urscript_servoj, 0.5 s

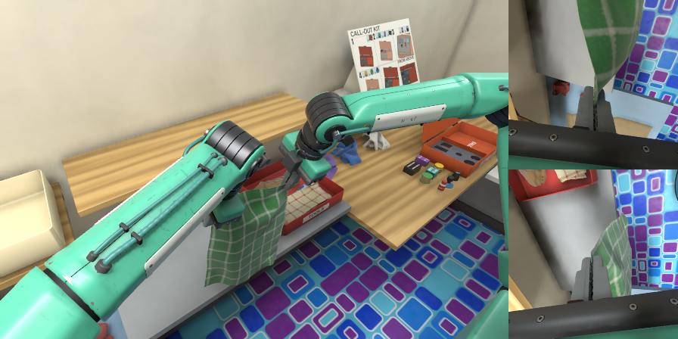R joints 144 28 -117 103 -60 70 -23, 553 -80 1169, 33 10 -94, -94 4 -33, 2. L joints 133 32 -102 103 106 -93 -26, 555 134 1180, 35 13 -93, -93 8 -35, 2. Torso joints 542. Base. Camera 183 281 1605, 64 -46 -61, -58 -81 -1
servoj([2.5056, 0.4838, -2.0347, 1.8054, -1.0475, 1.2303, -0.4033]) # right
rq_move(250) # right
servoj([2.3290, 0.5543, -1.7830, 1.7995, 1.8456, -1.6179, -0.4568]) # left
rq_move(251) # left
set_torso([0.542])
set_base([0.000, 0.000, 0.0000])

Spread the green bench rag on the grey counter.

servoj([2.4998, 0.4372, -2.0325, 1.7708, -1.0432, 1.2858, -0.4511]) # right
rq_move(244) # right
servoj([2.3203, 0.5565, -1.8038, 1.7861, 1.8844, -1.6262, -0.3880]) # left
rq_move(255) # left
set_base([0.000, 0.000, 0.0001])
